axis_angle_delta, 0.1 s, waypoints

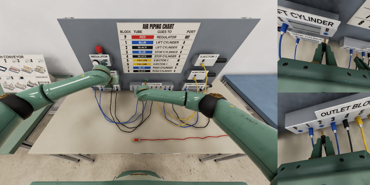R 608 -26 874, 68 0 -74, 0 -100 0, 12. L 609 170 984, 67 1 -75, 0 -100 -2, 12. Base. Head 0 47. Camera 142 0 1386, 68 0 -73, 0 -100 0

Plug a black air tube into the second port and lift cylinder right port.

right position: 0.6 -0.2 0.0; gripper: 0.0
left position: 0.6 0.0 0.2; gripper: 0.0
base: 0.0 0.0 0.0
head: 0.2 -0.2
